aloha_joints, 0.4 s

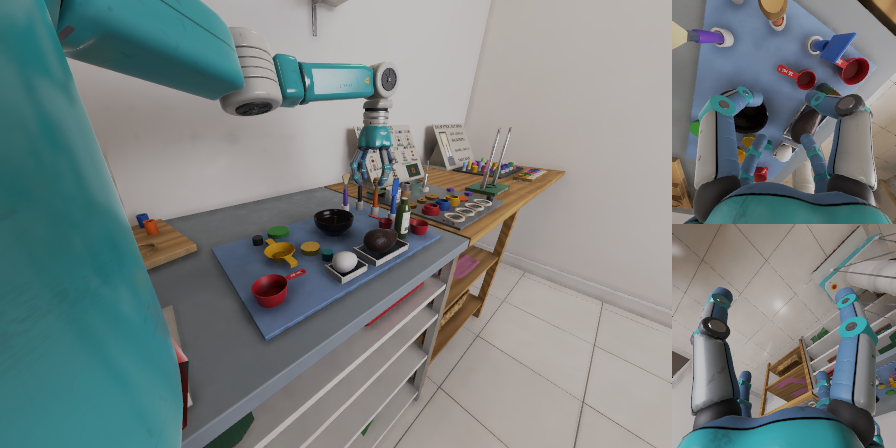R joints 88 88 -62 104 -70 103 130, 410 -388 353, 0 0 -100, 1 100 0, 126, tips 0 -73 123, 72 0 123, 0 72 123, -72 0 123. L joints 65 54 -47 53 -105 94 -9, 582 452 154, 1 -1 -100, 96 -29 1, 64, tips 0 39 123, 39 0 123, 0 -38 123, -38 0 123. Torso joints 427. Base. Head 50 25. Camera 136 71 293, 58 69 -42, 76 -64 0
[1.140, 0.941, -0.812, 0.928, -1.841, 1.647, -0.150, 0.50, 0.000, 0.039, 0.123, 0.039, 0.000, 0.123, 0.000, -0.038, 0.123, -0.038, 0.000, 0.123, 1.532, 1.527, -1.082, 1.824, -1.228, 1.805, 2.276, 1.00, 0.000, -0.073, 0.123, 0.072, 0.000, 0.123, 0.000, 0.072, 0.123, -0.072, 0.000, 0.123, 0.427, 0.000, 0.000, 0.000, 0.870, 0.437]

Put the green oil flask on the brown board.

[1.207, 0.775, -0.860, 0.873, -1.879, 1.631, 0.015, 0.51, 0.000, 0.039, 0.123, 0.039, 0.000, 0.123, 0.000, -0.038, 0.123, -0.038, 0.000, 0.123, 1.532, 1.527, -1.082, 1.824, -1.228, 1.805, 2.277, 1.00, 0.000, -0.073, 0.123, 0.072, 0.000, 0.123, 0.000, 0.072, 0.123, -0.072, 0.000, 0.123, 0.427, 0.000, 0.000, 0.000, 0.869, 0.437]
